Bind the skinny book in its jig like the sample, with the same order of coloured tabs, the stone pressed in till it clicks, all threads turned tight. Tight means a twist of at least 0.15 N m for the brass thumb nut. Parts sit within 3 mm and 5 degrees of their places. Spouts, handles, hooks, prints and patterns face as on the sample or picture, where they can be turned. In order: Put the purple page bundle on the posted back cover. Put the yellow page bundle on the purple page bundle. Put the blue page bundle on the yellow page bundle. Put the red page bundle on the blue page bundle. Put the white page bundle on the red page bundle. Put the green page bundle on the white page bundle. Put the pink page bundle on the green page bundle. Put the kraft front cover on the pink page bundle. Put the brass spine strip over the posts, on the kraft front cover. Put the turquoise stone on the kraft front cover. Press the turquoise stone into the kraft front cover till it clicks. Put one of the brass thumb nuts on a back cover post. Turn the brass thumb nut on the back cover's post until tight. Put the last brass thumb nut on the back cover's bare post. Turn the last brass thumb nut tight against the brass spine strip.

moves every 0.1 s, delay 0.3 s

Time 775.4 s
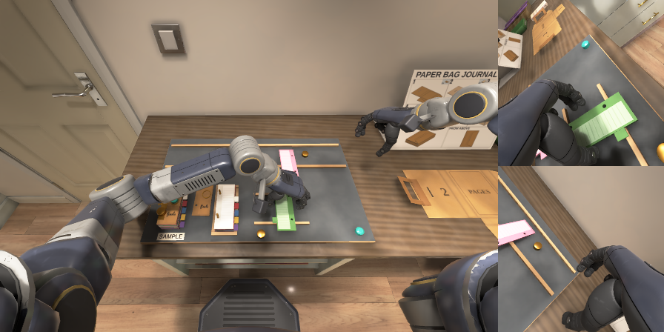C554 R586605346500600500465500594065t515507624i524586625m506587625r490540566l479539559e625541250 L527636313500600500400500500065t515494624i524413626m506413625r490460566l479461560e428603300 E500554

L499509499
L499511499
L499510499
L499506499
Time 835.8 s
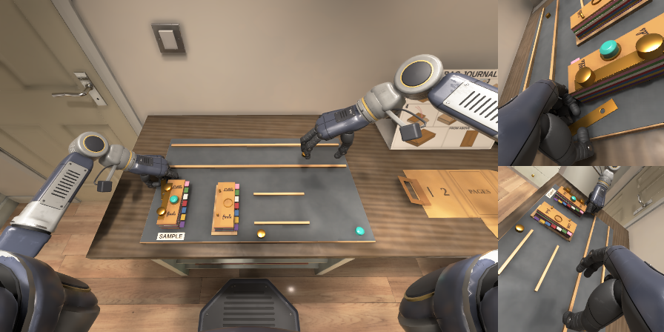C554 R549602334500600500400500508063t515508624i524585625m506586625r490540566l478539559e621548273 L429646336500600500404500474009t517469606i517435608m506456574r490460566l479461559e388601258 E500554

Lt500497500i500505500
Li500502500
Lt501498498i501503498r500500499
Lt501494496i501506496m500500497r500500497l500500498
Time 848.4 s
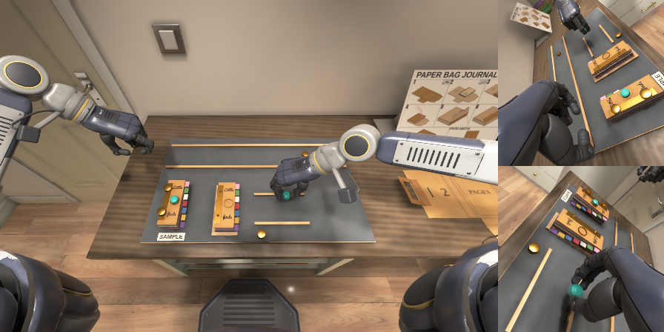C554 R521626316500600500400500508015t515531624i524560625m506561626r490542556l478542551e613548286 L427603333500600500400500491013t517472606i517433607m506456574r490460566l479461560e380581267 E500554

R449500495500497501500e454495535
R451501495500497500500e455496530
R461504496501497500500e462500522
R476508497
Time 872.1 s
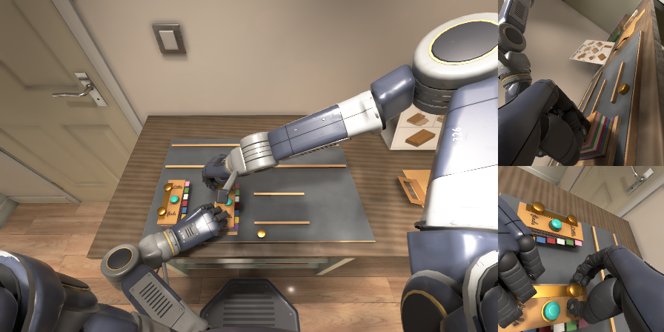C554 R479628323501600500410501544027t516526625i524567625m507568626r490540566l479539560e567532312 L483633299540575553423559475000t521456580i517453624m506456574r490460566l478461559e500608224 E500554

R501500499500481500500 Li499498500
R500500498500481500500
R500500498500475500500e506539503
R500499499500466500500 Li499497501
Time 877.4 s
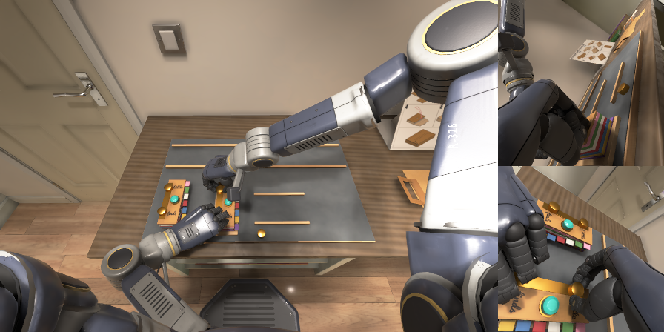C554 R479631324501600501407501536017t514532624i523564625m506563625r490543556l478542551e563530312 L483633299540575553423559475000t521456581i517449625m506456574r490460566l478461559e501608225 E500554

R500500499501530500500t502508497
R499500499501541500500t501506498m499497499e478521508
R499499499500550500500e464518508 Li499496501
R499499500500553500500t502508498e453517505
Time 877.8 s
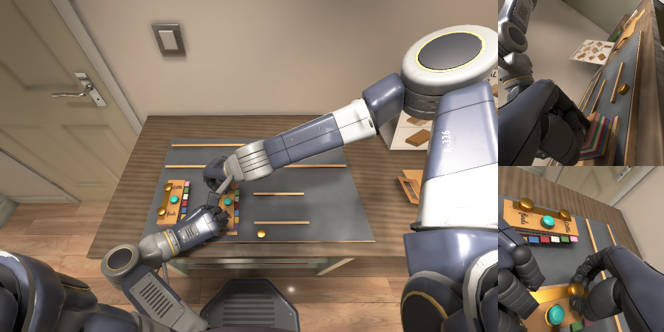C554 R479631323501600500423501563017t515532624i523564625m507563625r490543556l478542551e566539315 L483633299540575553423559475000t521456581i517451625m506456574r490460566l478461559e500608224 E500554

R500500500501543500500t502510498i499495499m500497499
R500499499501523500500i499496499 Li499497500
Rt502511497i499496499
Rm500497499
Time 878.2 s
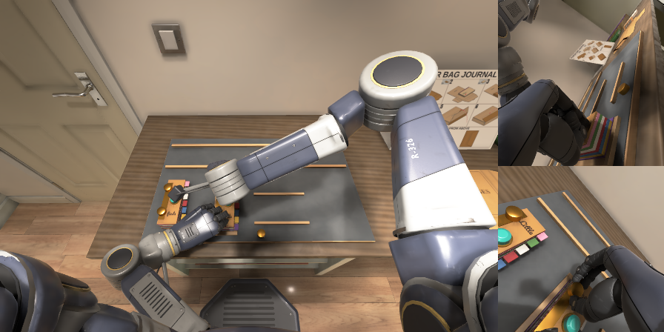C554 R479631324500600500480500598016t514532624i524563625m506562624r490543556l478542551e553548318 L483633299540575553423559475000t521456581i517450625m506456574r490460566l478461559e500608224 E500554

hold
Rt501505498i500497499m500498499
Rt500501500i500499500m500499500 L500502499
R500499500500490499500t500499500i500501500m500502500e508493500 L500503499i499498500
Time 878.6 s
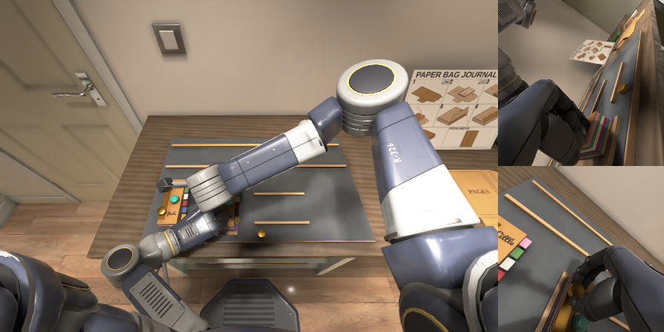C554 R479630323500600501500499600016t514532624i524563625m506562624r490543556l478542551e548550318 L483633299540575553423559475000t521456581i517450625m506456574r490460566l478461559e501608224 E500554

R500497500499469500500t500498500i500503500m500503500
R501495499499453500500t500498500i500504500m500504500e544483496 L501502500
R502494499500448500500i500502500e545478492
R501495498500452500500t500499500i500499500m500501500e536480491
R500497498500463501500t500498500i500499500r500500503l500499501e523484492
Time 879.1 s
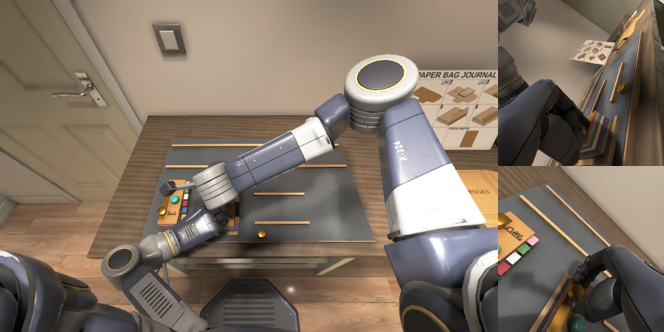C554 R479630324500600500480500598020t514529624i524565625m506564625r490543556l478542551e554548318 L483634299540575553423559475000t521456581i517449625m506456574r490460566l478461559e501608225 E500554

R500499499500471501500i500500501m500501500r500500504l501498505
R500500499499474500500t501499500r500499503l500499504e498476493 Li499497500
R500499499499476500500t501499500i500501500m500501501r500498506l500499503
R499499500500479501500l500500502
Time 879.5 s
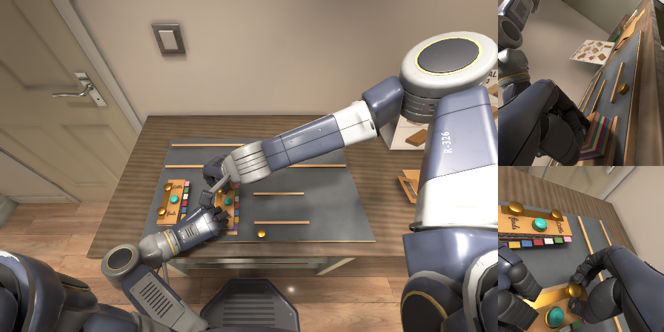C554 R479628324501600500423500564023t514528624i524566625m506566625r490543557l478541551e568539315 L483633299540575553423559475000t521456581i517450625m506456574r490460566l478461559e500608224 E500554

R499500501501481501500r500500503
R500500500500481500500r500500502l501500502 Li499497500
R501500499500481500500
R501499498500481500500l500500502
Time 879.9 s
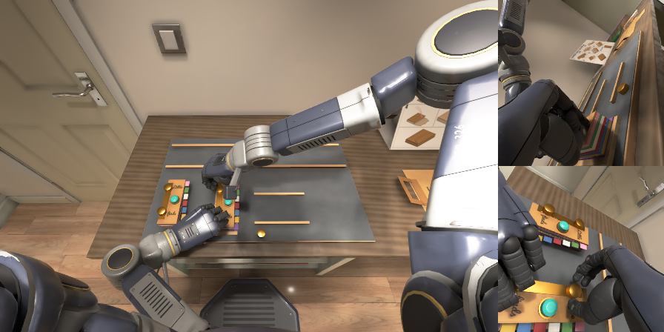C554 R479628324500600500404500529026t515526624i524567625m506567625r490541564l478540556e569534313 L483633299540575553423559475000t521456581i517450625m506456574r490460566l478461559e501608225 E500554

R500499498500477500500r500499501l500500502
R499500499500468500500e501541503
R500500499500461500500
R500500499501455500500e477529506
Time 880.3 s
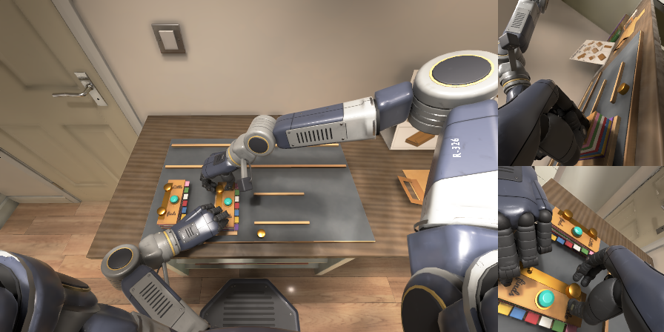C554 R479628324500600500400500505026t515526624i524567625m506567626r490541565l479540558e575547314 L483633299540575553423559475000t521456581i517450625m506456574r490460566l478461559e500608224 E500554

R500500500501450500500
R499500499500447500500e450511508
R500500499500446499500
R500501499501446499500e440497502 Li499496500
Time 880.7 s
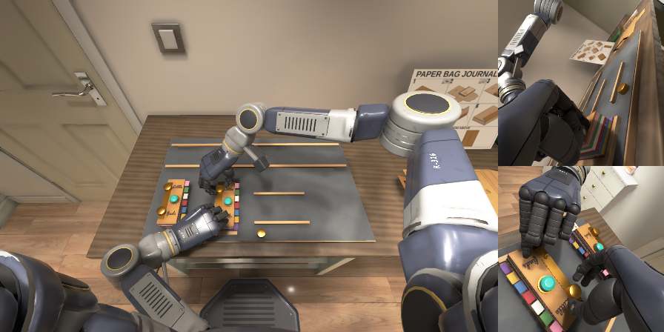C554 R479628324500600500412500452026t515526624i524567625m506567626r490540566l478540559e572562316 L483633299540575553423559475000t521456581i517450625m506456574r490460566l478461559e500608224 E500554

R500504499501447499500
R500504500501447499500e444495492
R501504500501448499500e448495490
R501502500501464499500e466496492
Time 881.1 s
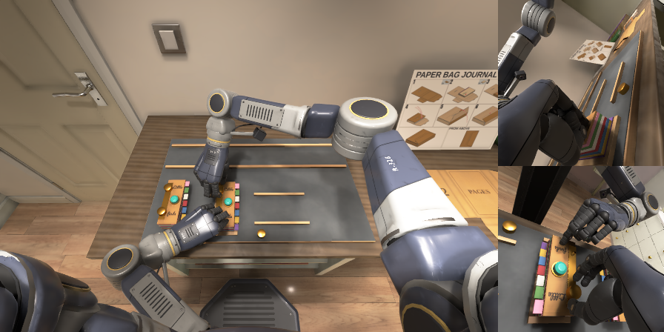C554 R479629324500600500473500404026t515526624i524567625m506567626r490540566l478540559e550565318 L483633299540575553423559475000t521456581i517450625m506456574r490460566l478461559e501608224 E500554

R501501500501485499500
hold
hold
hold
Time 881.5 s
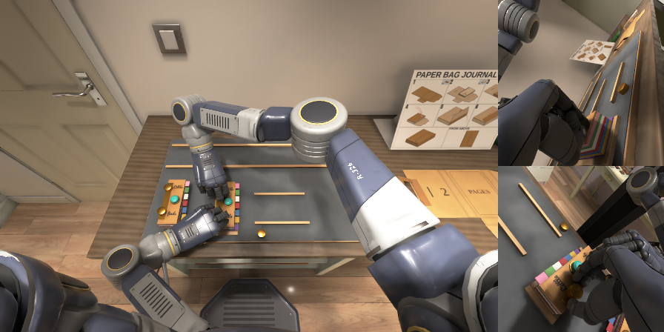C554 R479630323500600499540500408026t515526624i524567625m506567626r490540566l478540559e531564315 L483633299540575553423559475000t521456581i517449625m506456574r490460566l478461559e501608224 E500554

hold
Rt500505500i500496500m500495500 Li500497500
hold
Rt500505500i500496500m500495500
Rt500502499i499500500m500499499
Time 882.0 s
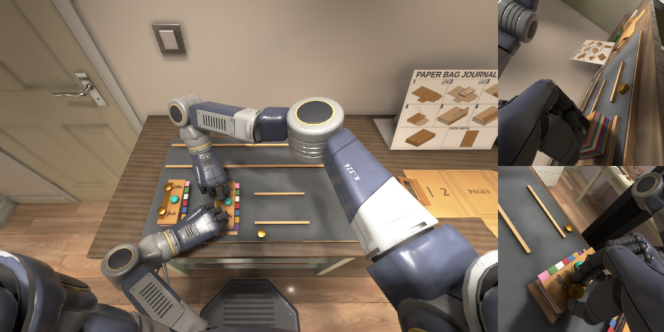C554 R479630324500600500542500409026t515526624i524567625m506567626r490540566l478540559e530564315 L483633299540575553423559475000t521456581i517449625m506456574r490460566l478461559e501608224 E500554

Rt501506498i499499499m500498498r500500498l501500499
Rt501510497i499497499m500496498r500500497l501500497 Li499498500
R501499499500508500500t501510497r500500497
R501500499500529500500t501510497i500497499m500495498r500500497l501500497
R501500499500546501500t500506499i500499500m500496499r500500497e541505510
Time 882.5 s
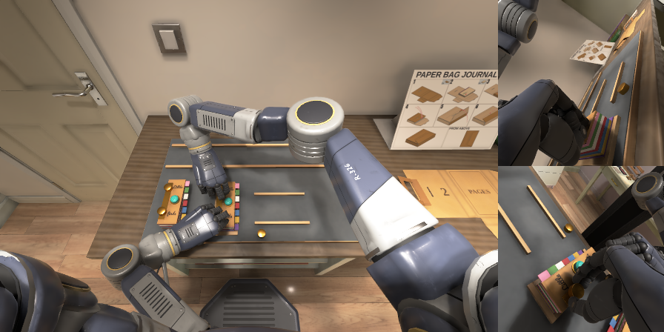C554 R479630324500600500542500409018t515530624i523563625m506563625r490540565l479540559e530564315 L483633299540575553423559475000t521456581i517449625m506456574r490460566l478461559e501608224 E500554

R501499499500552501500t500507499i500498500r500500497l500500498
R501499499500553501500t500508498m500495498r500500497l500500498e557504505
R501500499500553500500t500510497i500497499m500494498l500500498
R500500500500553500500r500501497l500501498e556499496
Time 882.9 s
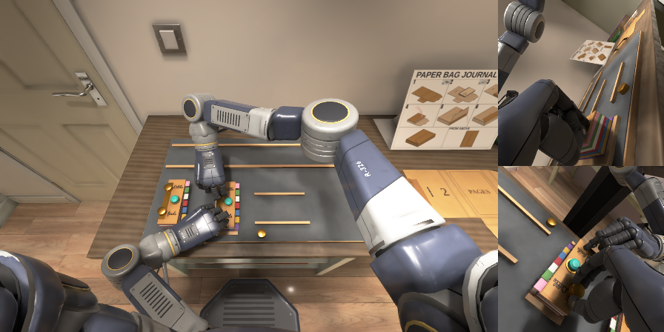C554 R479631324500600500496500400017t515531624i523562625m506563625r490540561l479540555e545566318 L483633299540575553423559475000t521456581i517450625m506456574r490460566l478461559e501608224 E500554

R500499500500553501500l500501498
R501499500501551501500i499497499e542484493
R500499499500546501500t501507498i499497499r500501499l500501499
R500499500500542500500t501508498i499496499l500501499e514461496
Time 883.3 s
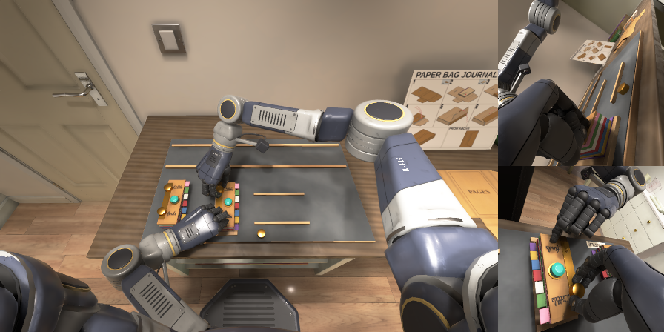C554 R479631324501600500433501426016t515531624i524562625m506563625r490540559l479540553e563567317 L483633299540575553423559475000t521456581i517450625m506456574r490460566l478461559e501608224 E500554

R500499500500533500500r499501499e499453498
R500500500500523500500t500507498i499497499r499501499
R500500500501517500500t500508498i499496499r500502499
R500500500501516500500t500505499i500498499m500495498
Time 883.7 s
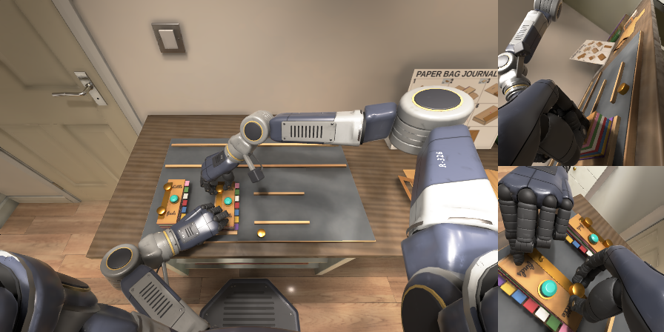C554 R479630324500600500401500487017t516532624i524562625m506564625r490541557l478541551e576556315 L483633299540575553423559475000t521456581i517450625m506456574r490460566l478461559e500608224 E500554

R500500500500515500500r500501500
R500499500500515500500e475465494
R501499500500515500500e477472494 Li499497500
R501500499499518499500e492494499
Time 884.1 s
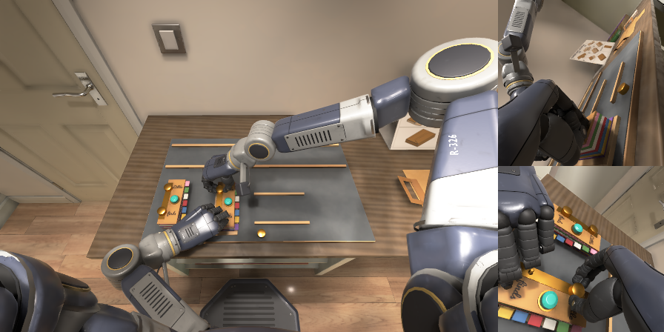C554 R479631324500600501401500516017t516531624i523562625m506563625r490543556l478542551e571539314 L483633299540575553423559475000t521456581i517450625m506456574r490460566l478461559e500608225 E500554

R501500498499521499500e511522506
R501500499500524500500
R501499500501525501500t501506498i499497499
R500499500501528500500t501507498i499496499m500494498
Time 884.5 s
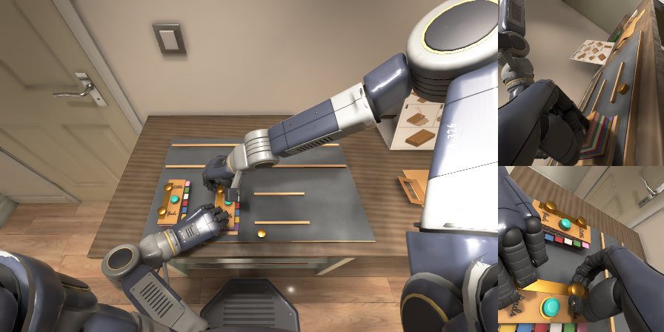C554 R479631324501600500408501539017t515531624i524563625m506563625r490543556l478542551e564530312 L483633299540575553423559475000t521456581i517449625m506456574r490460566l478461559e501608225 E500554

R500500500500539500500m500495498e482522508
R500500500500549500500t500504499m500497499e465519508
R500499500500553500500t500505499
R500499500501547500500t500507498m500496499e458514503
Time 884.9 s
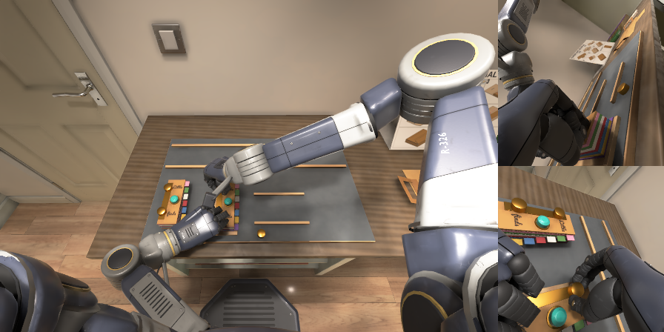C554 R479631324500600500429500570016t516532624i524563625m506563625r490543556l478542551e566542316 L483633299540575553423559475000t521456581i517450625m506456574r490460566l478461559e500608224 E500554

R501500499501527499500t500509497
Rt500507498i499498500m500497499
Rt501506499 Li500498500
R501499500500500500500
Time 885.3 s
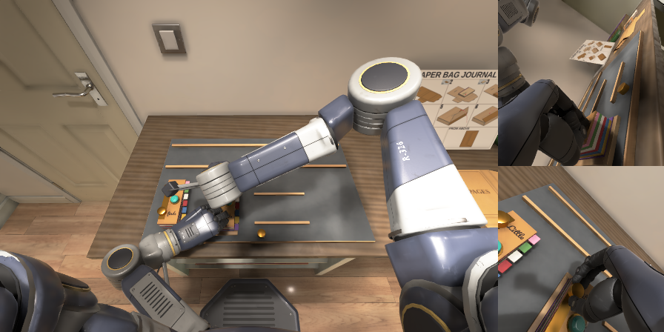C554 R479631324499600500492500600017t515531624i524562624m506562625r490543556l478542551e551550318 L483633299540575553423559475000t521456581i517449625m506456574r490460566l478461559e501608225 E500554

Rt500504499i499498499m500498499
Rt500501500i500499500m500499500 L500503499
R501499500500493500500t500499500i500501500m500501500
R501497500500474500500t500498500i500503500m500503500e527490500 L501503500
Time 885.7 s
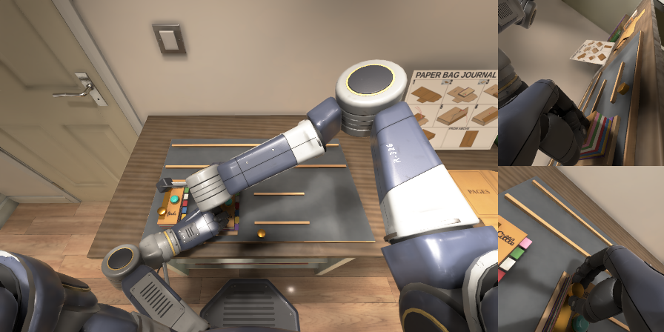C554 R479631324500600500500500600017t516531624i524562625m506562625r490543556l478542551e548550318 L483634299540575553423559475000t521456581i517450625m506456574r490460566l478461559e501608225 E500554

R501495499500456500500t500498499i500503500m500503500e542483497
R501494499500448500500e546480493
R501495499499450500500m500501500e540480491
R500497499499460501500i500501500m500502500r500498503l500498504e527484492
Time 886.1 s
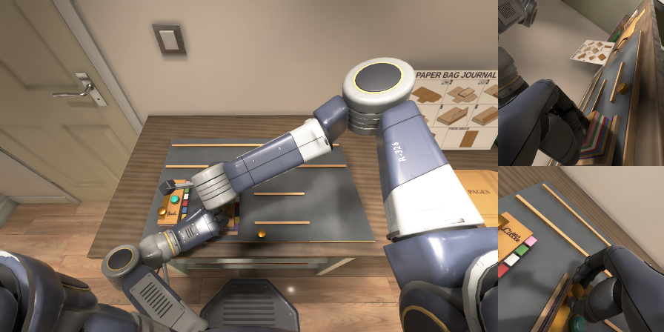C554 R479630324500600500483500599021t516528625i524564625m506564625r490543556l478542551e553549318 L483634299540575553423559475000t521456581i517449625m506456574r490460566l478461559e501608225 E500554

R500499499500470501500t499499501r500497504l500499503
R500500498500474501500i500501500r500499505l501498506e500477493
R500499499500476500500r500499503l501499504
R499498501500478500500i500501500l500500503e498487496
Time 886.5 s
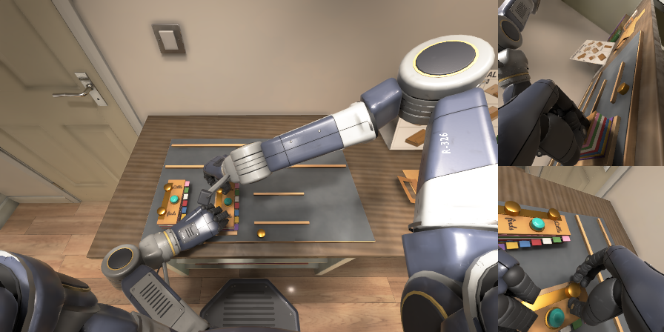C554 R479629324501600500424501565024t516527624i524566625m507566625r490542557l478541552e568540315 L483634299540575553423559475000t521456581i517450625m506456574r490460566l478461559e500608225 E500554

R499499501500480501500r500500502l500500502
R500500500500481501500r500500502
R501500499500481500500r500500502
R500500498500480500500r500500502l501500501
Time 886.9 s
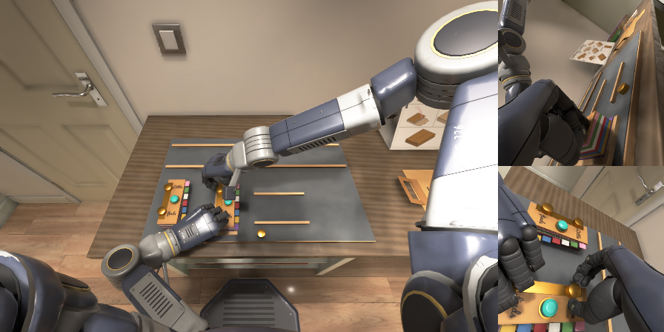C554 R479628324501600500406501534026t515526625i524567625m507567625r490540562l479539557e567532313 L483633299540575553423559475000t521456581i517449625m506456574r490460566l478461559e501608225 E500554

R500500498500477500500r500500502
R500500499500469500500r500500502e501540503
R500500499501462500500
R499500499501455500500e477528506
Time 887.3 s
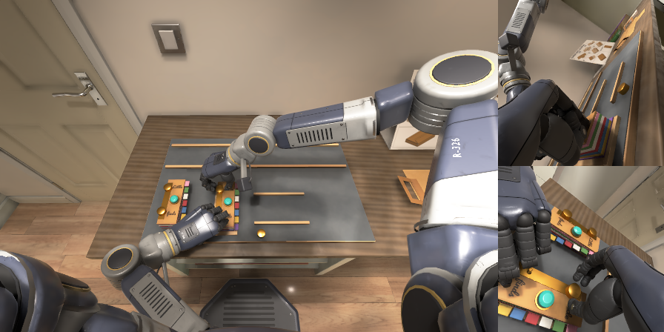C554 R479628324500600500400500506026t515526625i524567625m507567625r490540564l479539559e575547314 L483633299540575553423559475000t521456581i517450625m506456574r490460566l478461559e500608224 E500554

R500500500500450500500
R500499500500447500500e452511508
R500500499501447499500
R500501499501447499500e442497502
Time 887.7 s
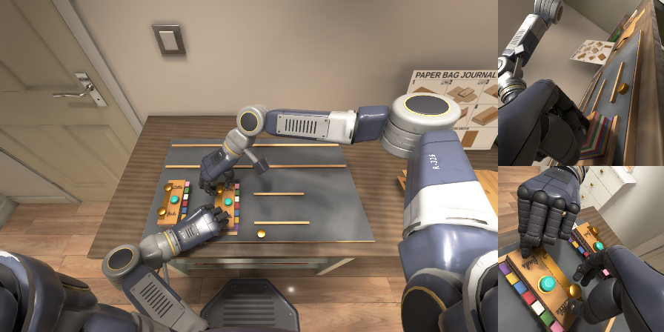C554 R479629324500600500411500454026t515526625i524567625m507567625r490540566l479539559e572563316 L483634299540575553423559475000t521456581i517450625m506456574r490460566l478461559e500608225 E500554

R500503499501446499500
R500504500501446499500
R500505500501447499500e448495489
R501503500501463499500e464493492
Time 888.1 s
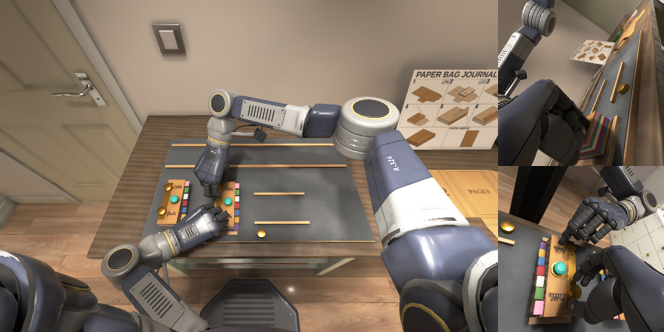C554 R479629324499600500480500402026t515526625i524567625m507567625r490540566l479539559e544565318 L483633299540575553423559475000t521456581i517449625m506456574r490460566l478461559e501608224 E500554

R501500500501484499500
hold
R501499500
Li499499500
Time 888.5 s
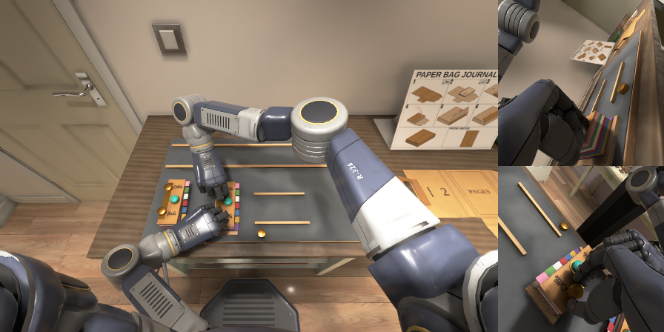C554 R479630324500600499539500408026t515526625i524567625m507567625r490540566l479539559e531564315 L483633299540575553423559475000t521456581i517449625m506456574r490460566l478461559e501608224 E500554

hold
Rt500506500i500496500m500495500
hold
Ri500496500m500495500
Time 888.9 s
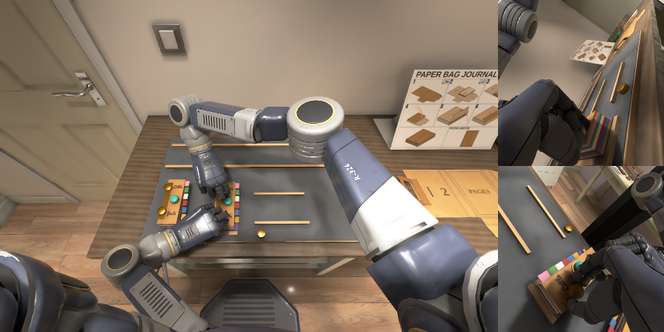C554 R479630324500600500542500409026t515526625i524567625m507567625r490540566l479539559e530564315 L483633299540575553423559475000t521456581i517449625m506456574r490460566l478461559e501608224 E500554

Ri500501500m500499500
Rt501507498i500499500m500498499r500500499l500500499 Li500499500
Rt501512497i499497499m500496498r500500497l500500497
R501500499500506500500t501513496i499496499m499495498
R501501499500526501500t501513496i499495499m499494498r500500497
R501501499500544501500r500500497l501501498e541506509
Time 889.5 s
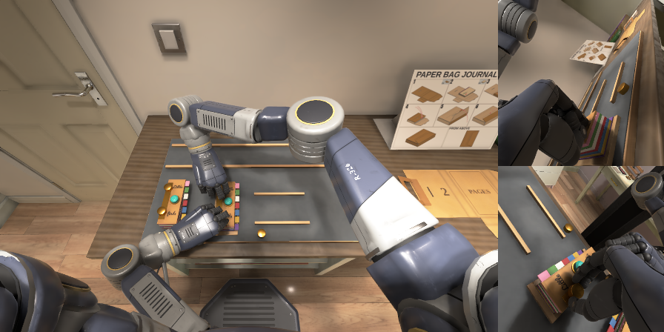C554 R479630324500600500542500409019t515530625i524564625m507563626r490540566l479539559e530563315 L483633299540575553423559475000t521456581i517449625m506456574r490460566l478461559e501608224 E500554

R501500499500552501500l501501498
R501500499500553500500r500500497l501501498e556505505
R501500499500554500500r500500497l500500498 Li500499500
R500500499500554501500e557499497
